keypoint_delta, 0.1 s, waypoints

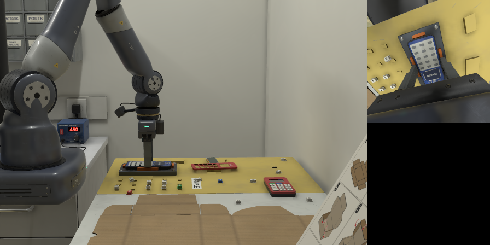R -103 358 1460, 0 100 1, 0 -1 100, 59. Base. Camera 393, 0 17 99, 100 1 0

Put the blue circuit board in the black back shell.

R498496500500500533500500467 B500500500
